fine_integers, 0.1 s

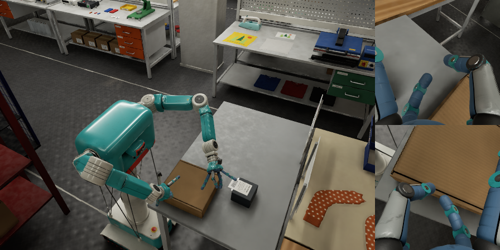R 396 -116 948, -4 65 -76, 94 -23 -24, 13, tips 0 -13 123, 94 0 111, 0 13 123, -91 0 113. L 626 7 978, 55 -71 -45, -22 -64 74, 27, tips 0 20 123, 96 0 109, 0 -20 123, -95 0 110. Base. Camera 892 -790 2131, -36 66 -66, 89 46 -3
39604,-11603,94794,-20289,-14654,-4979,1252,0,-1328,12283,9350,0,11102,0,1264,12318,-9150,0,11262,62571,694,97768,21306,630,7726,2685,0,2026,12284,9593,0,10886,0,-1998,12303,-9483,0,10984,0,0,0

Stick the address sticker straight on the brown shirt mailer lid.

40644,-12069,94972,-20566,-14056,-4832,1260,0,-1342,12284,9669,0,10807,0,1245,12262,-9536,0,10896,62556,2147,97799,21405,2630,7530,2675,0,1996,12303,9676,0,10829,0,-2031,12315,-9690,0,10779,-24,0,0
